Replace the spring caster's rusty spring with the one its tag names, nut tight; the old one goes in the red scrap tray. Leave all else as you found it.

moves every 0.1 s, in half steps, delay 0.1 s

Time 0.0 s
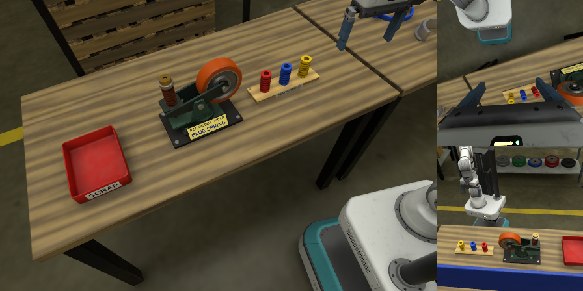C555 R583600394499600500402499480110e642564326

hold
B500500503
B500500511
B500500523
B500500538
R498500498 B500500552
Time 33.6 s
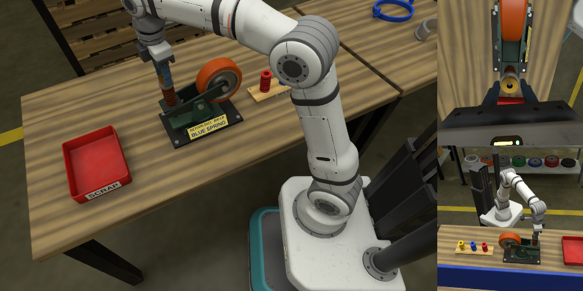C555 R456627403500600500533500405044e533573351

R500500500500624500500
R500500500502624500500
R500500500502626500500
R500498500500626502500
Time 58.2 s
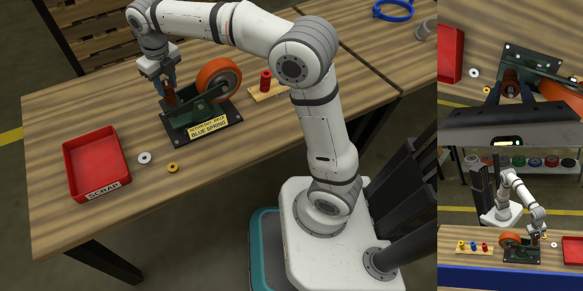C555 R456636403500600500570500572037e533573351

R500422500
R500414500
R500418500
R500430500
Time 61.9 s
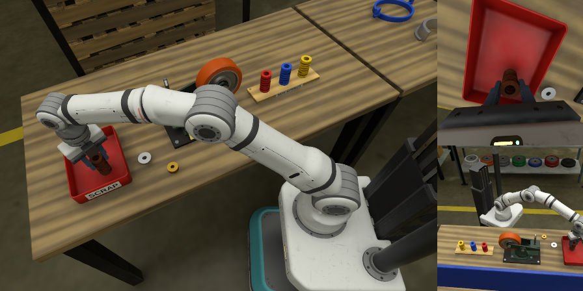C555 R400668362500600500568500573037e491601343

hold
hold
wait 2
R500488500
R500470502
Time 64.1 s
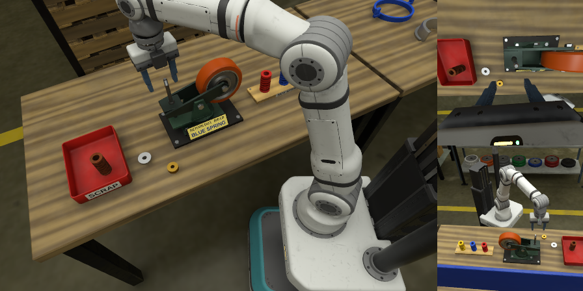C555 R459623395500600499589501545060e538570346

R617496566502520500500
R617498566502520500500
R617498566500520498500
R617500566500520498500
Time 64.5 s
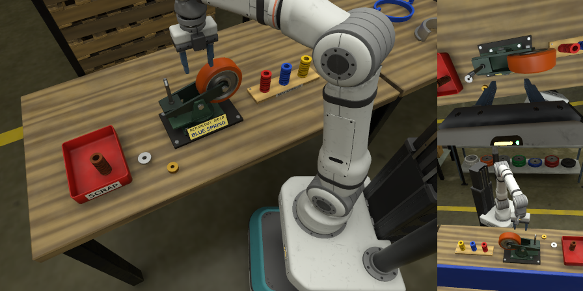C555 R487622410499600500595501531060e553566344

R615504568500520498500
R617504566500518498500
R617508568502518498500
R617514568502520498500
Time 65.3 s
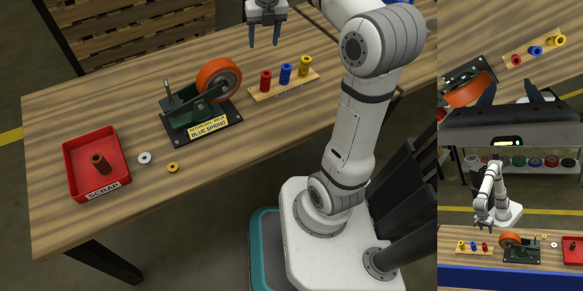C555 R532626436500600499600500505060e561566347

R591570554500516498500
R571582543500512498500
R545580529
R522568514
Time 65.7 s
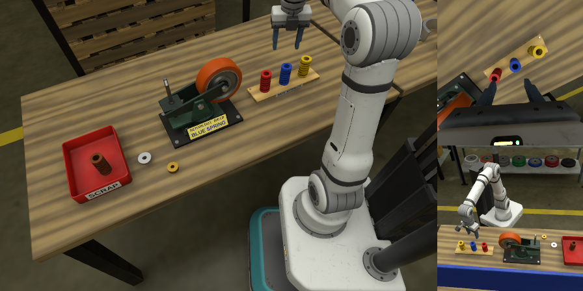C555 R551639446499600499600501494060e563568356

R506544504
R502526502
R500512500
R500502500500502500500
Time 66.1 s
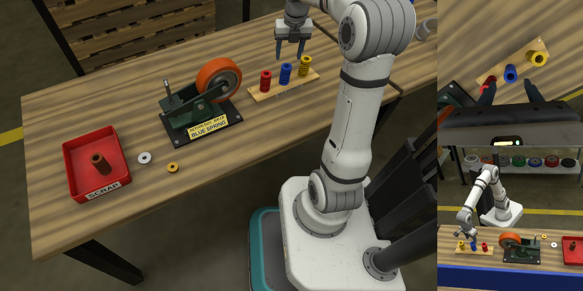C555 R555650448500600500600500493060e564569359

hold
hold
hold
R500510500500500500496
R500522500
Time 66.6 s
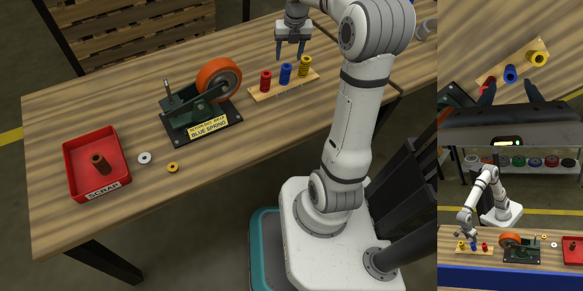C555 R554650448500600500600500492060e563569359

R500534502
R500542502
R500548500
R500550498
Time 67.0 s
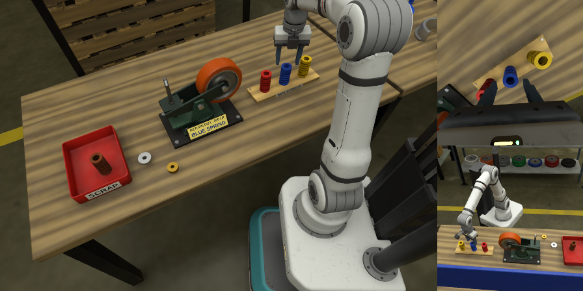C555 R554657449500600500600500492056e563569361

R500538500
R500526500
hold
R500504500
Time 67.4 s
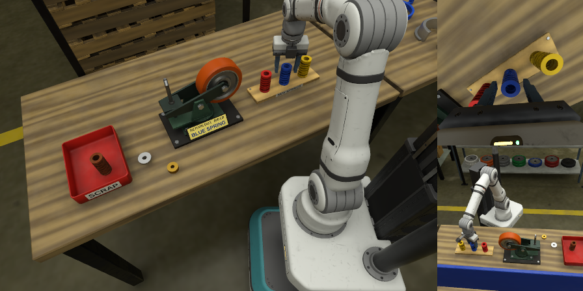C555 R555665449500600499600500492056e563570364

hold
R500500500500500500472
hold
hold
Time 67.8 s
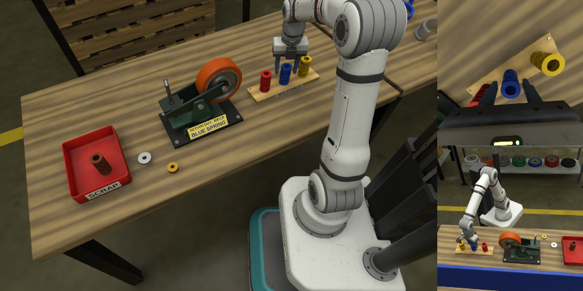C555 R555665449500600500600500492049e563570364

hold
hold
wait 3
R500490500
R500476500
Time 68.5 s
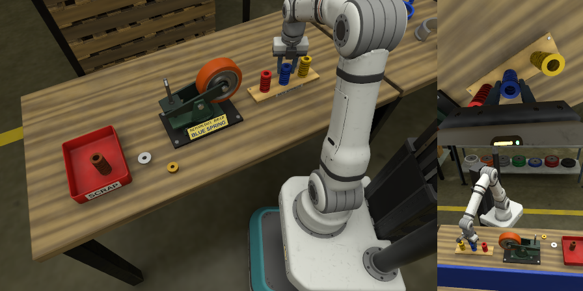C555 R555665449500600500600500492037e563570364

R500452500
R500432500
R500422500
R500426502
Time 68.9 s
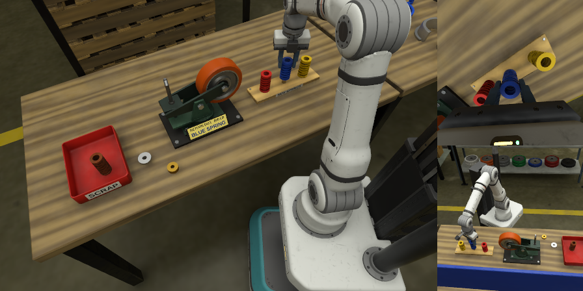C555 R555655448500600500600500492037e563569360

R500444502
R500464500
R500482500
hold
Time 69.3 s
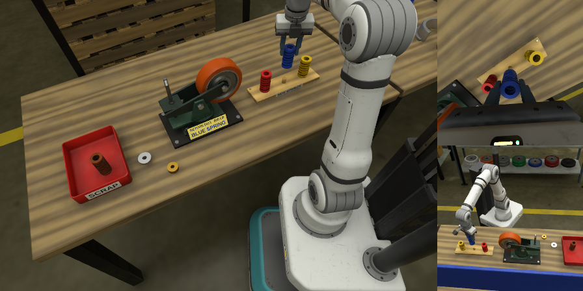C555 R555645449500600500600500492037e564568358

hold
hold
R500488500
R498470498
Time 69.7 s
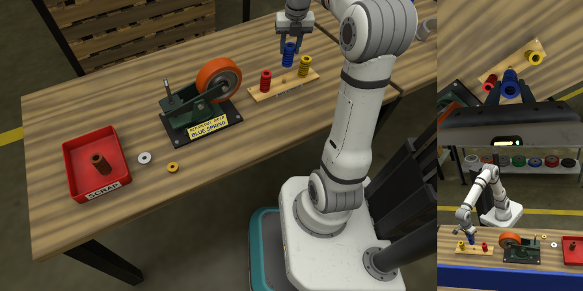C555 R555644449500600500600500492037e564568358

R490444494502496500500
R476424490502494500500
R452410479500488500500
R431408471498482500500
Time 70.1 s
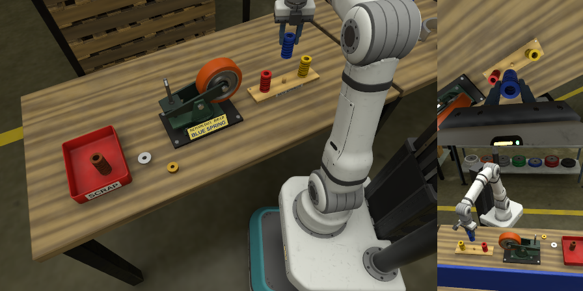C555 R551632447500600500600500495037e563568355

R411418460500478500500
R399432452500476500500
R391446448500472500500
R387458448500470500500
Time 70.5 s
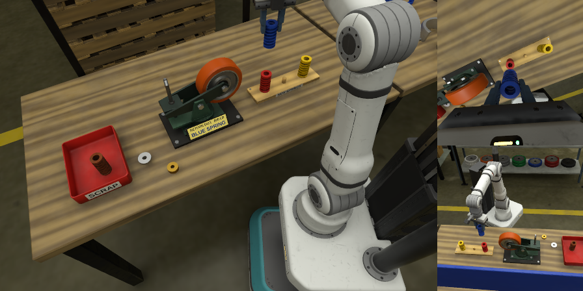C555 R532616438500600500599500512037e560567350

R383468446500470502500
R381472446500470502500
R381478446498470500500
R381484446498470500500
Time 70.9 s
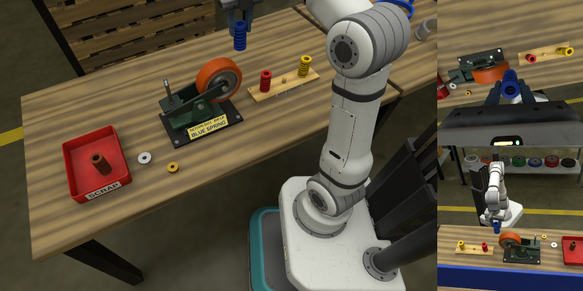C555 R508609427500600501594500533037e556566348

R379490446500470502500
R379492444500468502500
R377496444500468500500
R379498446500470500500
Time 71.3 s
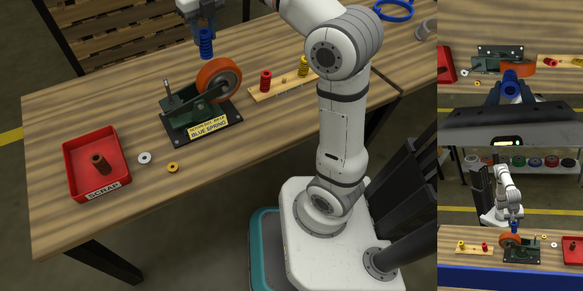C555 R483607416500600500585500553037e547568350

R385502448498472502500
R397504452498474502500
R421516464500480500500
R446528475500486500500
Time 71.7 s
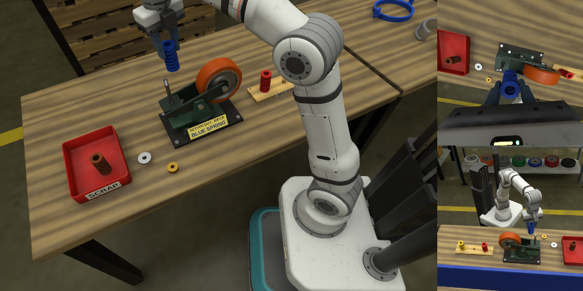C555 R459608404501600500572499570037e532573352

R476528488
R492524498
R500522500
R502526500
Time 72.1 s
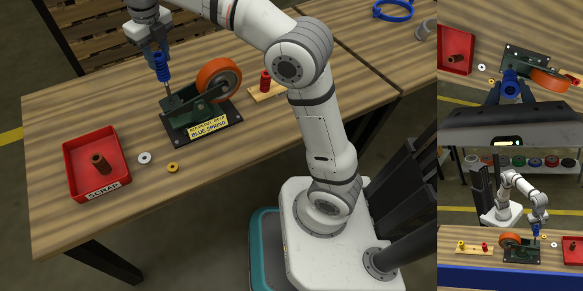C555 R456613403500600500570500572037e531574352

R502538500
R500552500
R500568500
R502574500
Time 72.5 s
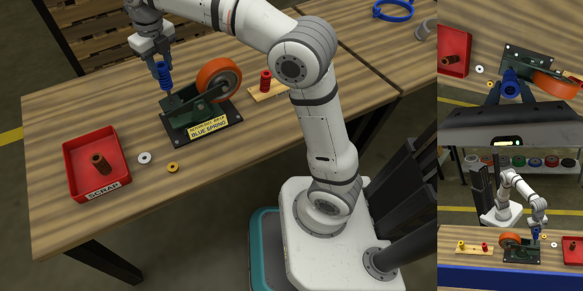C555 R456623403500600500570500572037e532573351

R502566500
R502552500
R500538498
R500524498
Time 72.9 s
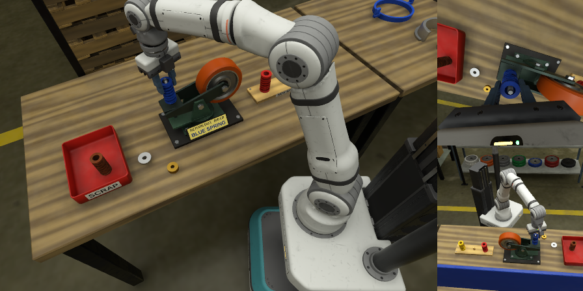C555 R456636403500600500570500571037e533573351

R500512500
hold
hold
R500502500500498500515
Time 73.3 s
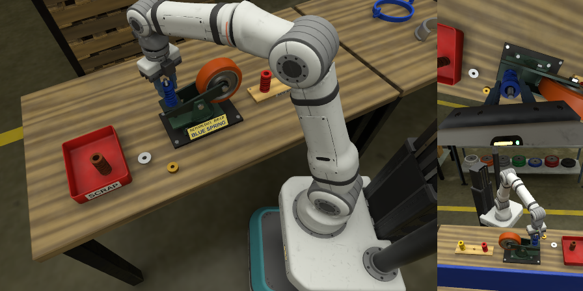C555 R456638403500600500570500571037e533573351

hold
hold
hold
hold
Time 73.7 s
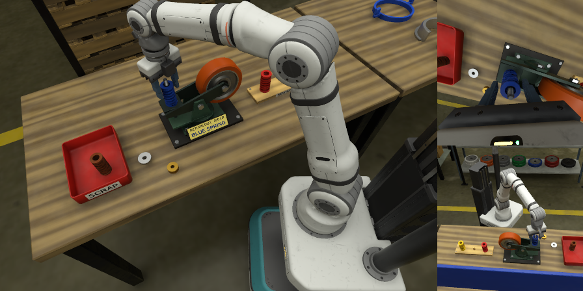C555 R456638403500600500569500572052e533573351

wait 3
R500486500
R500472500
R500446500
R500428500500502500500
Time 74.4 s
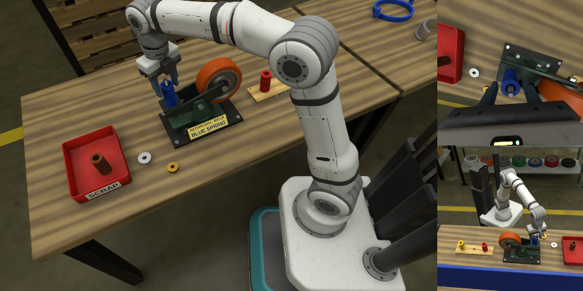C555 R456636403500600500569500572052e533573351

R496428494500512500500
R488446486500528500511
R475472467500560500500
R463494451500590500500
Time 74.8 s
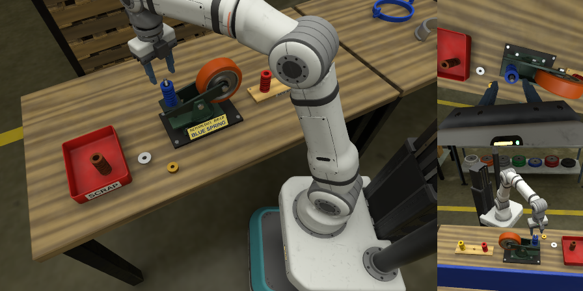C555 R455622402500600500576500565052e532573351

R453508439500608500500
R451518437500616500500
R451530437500618502500
R451544435500620502500
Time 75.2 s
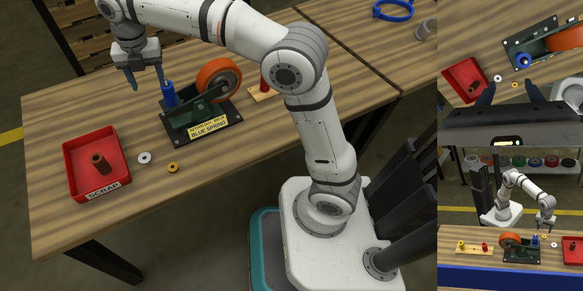C555 R446623390500600500600500499063e528574348

R451566437500618500500
R455586439500612500500
R463606449500594502500
R473616461500574502500
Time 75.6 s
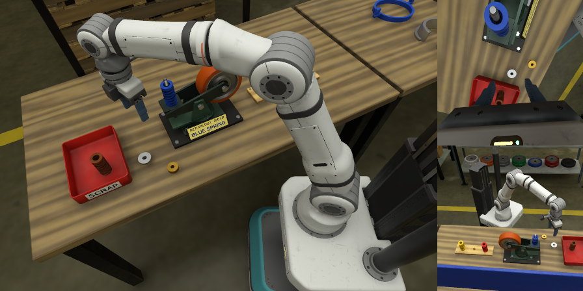C555 R436636377501600500567500425063e523576345

R481620474500550500500
R488614484500532500500
R494594490500516502500
R498570496
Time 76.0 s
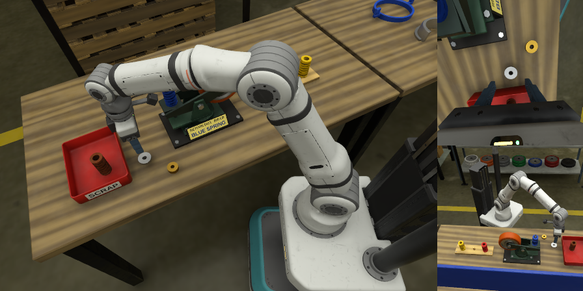C555 R431660371501600500532500405063e517579344

R500544500
R500524502500500500500
R502510500
hold
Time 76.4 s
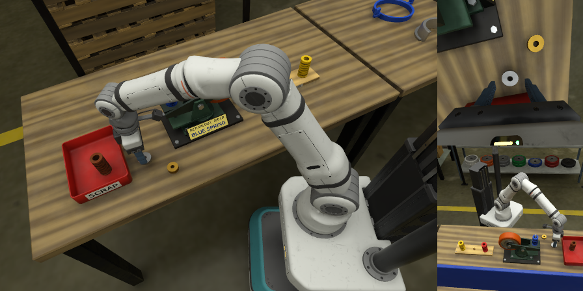C555 R431671371500600500529500404063e514581344

hold
hold
hold
R500510502500500500496
R500520502
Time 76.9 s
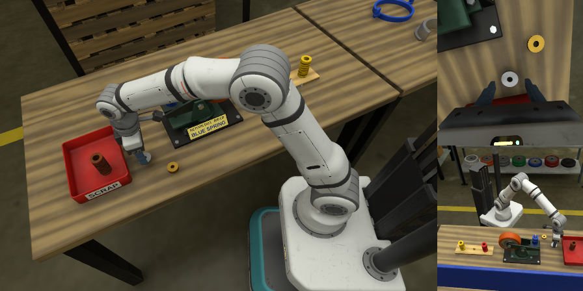C555 R431672371500600500529500404063e514581344

R500528500
R500530500
R500528500
R500522500
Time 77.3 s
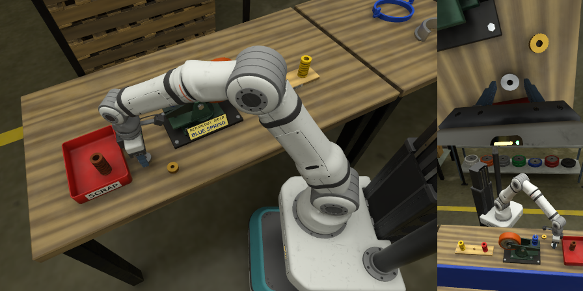C555 R431678371500600500529500404059e512582345

R500512500
hold
R500500500
R500500500500500500474
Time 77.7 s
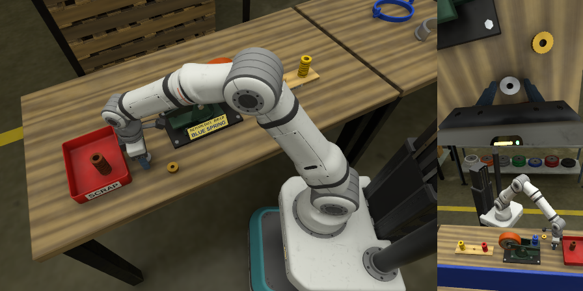C555 R431680371500600500529500404059e511583345

hold
hold
hold
hold
hold
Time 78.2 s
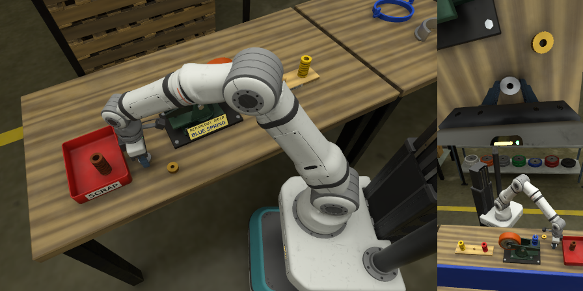C555 R431680371500600500529500404043e511583345

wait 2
R500490500
R500478500
R500462500
R500454500
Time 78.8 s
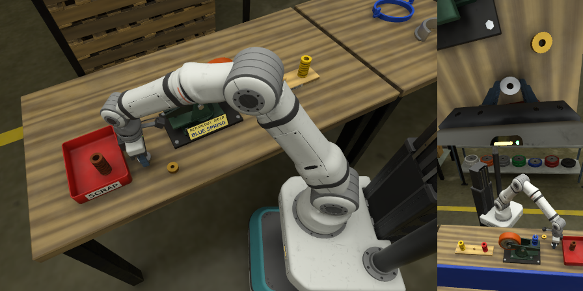C555 R430678371500600500529500404043e512582345

R500460500
R500472500
R500486500
hold
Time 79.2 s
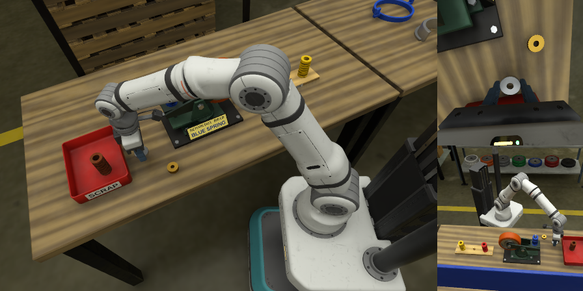C555 R430671371500600500529500404043e514580344

hold
hold
R502488500
R502472500
R502448502500498500500
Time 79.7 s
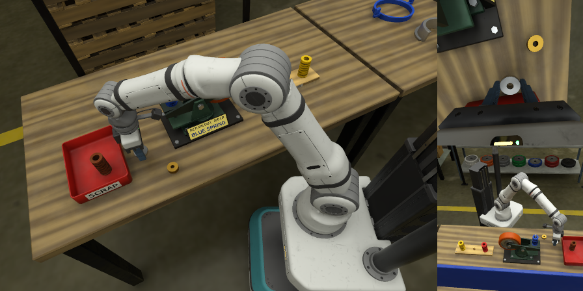C555 R430670371500600500529500404043e514580344

R502426504500494500500
R506402510500484500500
R512386516500472500500
R519380526500454500500
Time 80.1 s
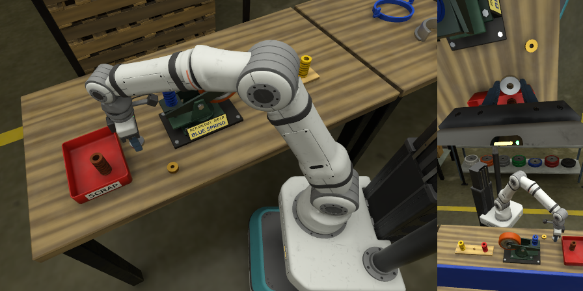C555 R431655372500600500534500406043e518578344

R525382535500438500500
R533394547500416498500
R541410555500400498500
R545432561500392498500
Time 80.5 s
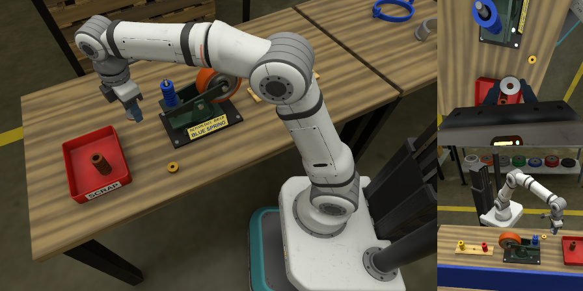C555 R436631379500600500571500430043e523575345

R547450561500388498500
R547466561500386498500
R545476563500386500500
R545486561498390500500
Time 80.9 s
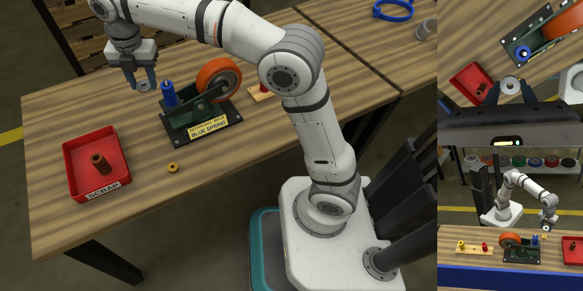C555 R446620391500600500600500501043e528574348

R541496555500400500500
R529512539500426500500
R518524522500454500500
R508530510500478498500
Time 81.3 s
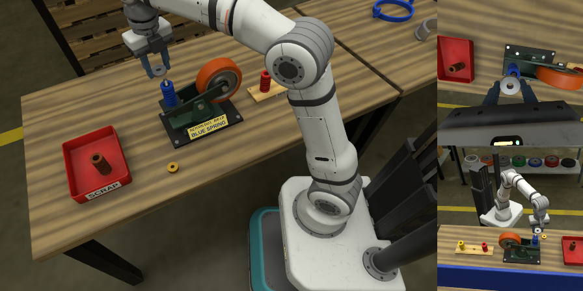C555 R454619402499600500576501565043e531573352

R504526504
R502522500
R500520500
R500524500
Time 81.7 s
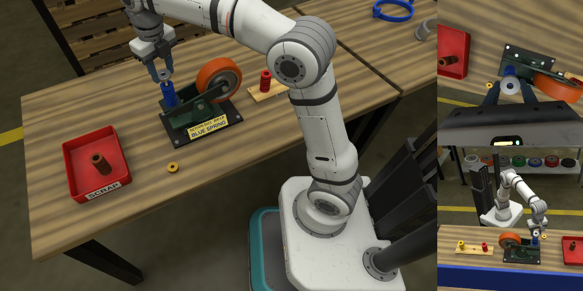C555 R455625404500600500570500572043e532573352

R500526498
R500524498
R500520500
R500512500
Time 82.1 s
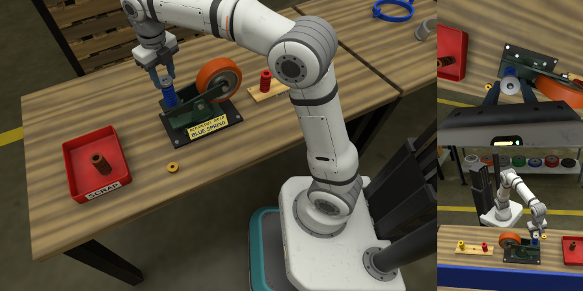C555 R455630403500600500570500572043e532573351

R500504500
hold
hold
R500502500500500500515
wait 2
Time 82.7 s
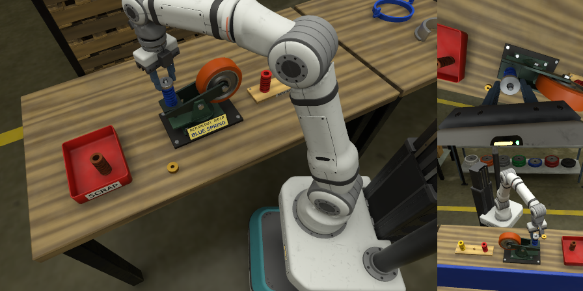C555 R455631403500600500570500571043e532573351

hold
hold
hold
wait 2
R500488500
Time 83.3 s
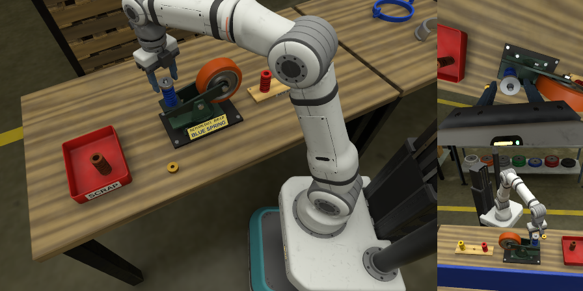C555 R455632403500600500570500571058e532573351

R500474500
R500458498
R498450492500500500497
R499460474500498500497
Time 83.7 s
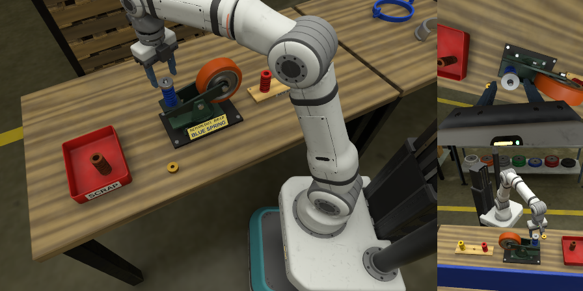C555 R455625403500600500570500571058e532573351

R499480452
R499500426
R498514404
R496534392
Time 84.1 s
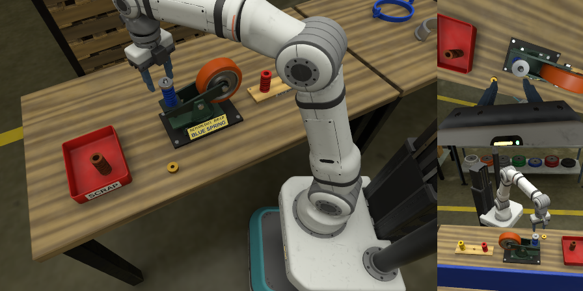C555 R455622391500600500569500572055e535571347

R496554392500498500500
R498578404
R500594420
R499608440
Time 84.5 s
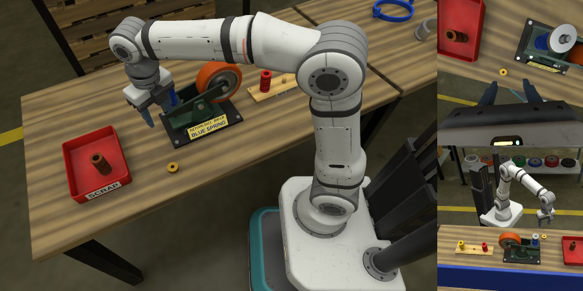C555 R454635370500600500569499573055e540568339

R499614456
R501616472
R500608482
R500586490
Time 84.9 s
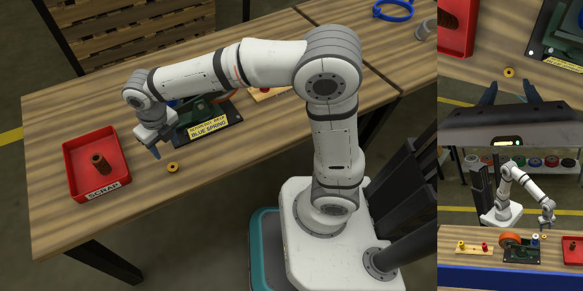C555 R454659362501600500569500573055e538569337

R500562496500498502500
R502540498
R500524500
R500510500
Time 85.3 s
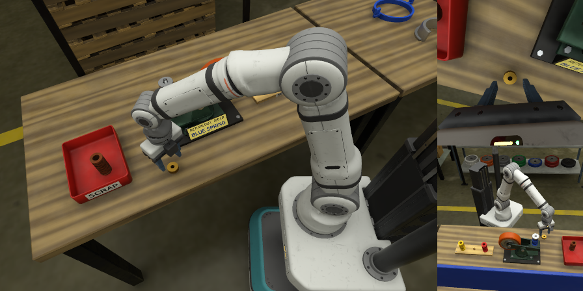C555 R454671361500600500568500573055e534570338

hold
hold
hold
R500508500500500500497
R500520500
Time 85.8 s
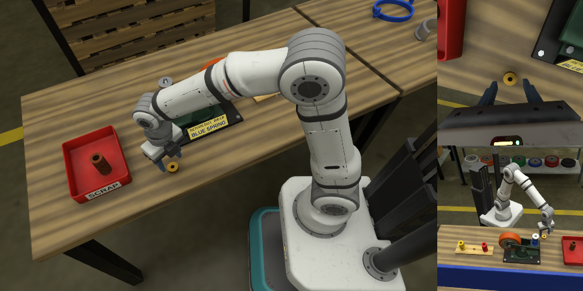C555 R454672361500600500568500573055e533570338

R500530500
R500534500
R502530500
R502522500
